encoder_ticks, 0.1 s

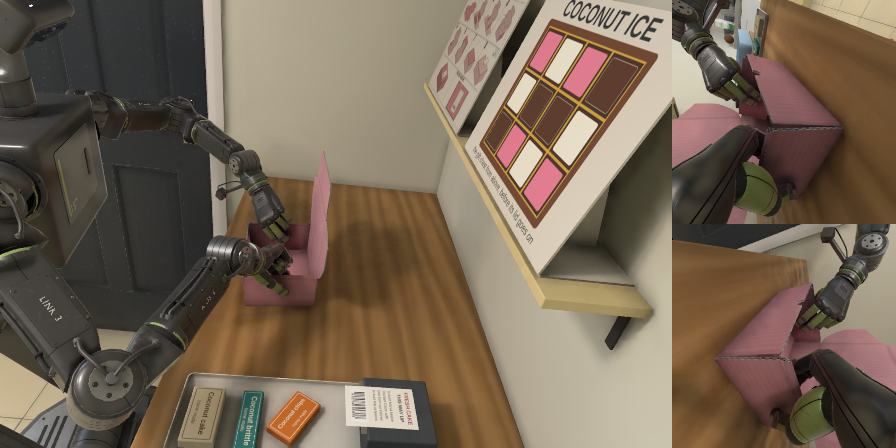R joints 49 38 -61 112 48 -51 -36, 499 -45 53, 62 1 -79, 1 100 2, 20, tips 15 32 123, 24 69 126, 6 65 125, -10 42 57, -21 41 52. L joints 63 60 -80 109 76 -30 -58, 509 173 40, 63 -1 -77, 3 100 1, 5, tips 13 -35 124, 23 -55 123, 6 -54 124, -11 -44 55, -22 -42 50. Torso joints 409. Base. Camera 445 -849 706, 16 84 -51, 99 -13 10
2600,2482,1356,3328,2599,1466,1633,20,15,32,123,24,69,126,6,65,125,-10,42,57,-21,41,52,2766,2734,1132,3293,2915,1709,1386,5,13,-35,124,23,-55,123,6,-54,124,-11,-44,55,-22,-42,50,409,0,0,2048

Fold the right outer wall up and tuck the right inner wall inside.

2590,2487,1353,3318,2598,1479,1625,2,17,44,119,23,58,123,6,54,121,-10,41,59,-21,41,54,2760,2732,1128,3285,2926,1716,1374,0,16,-56,116,23,-54,123,5,-45,119,-11,-43,56,-22,-42,51,409,0,0,2048
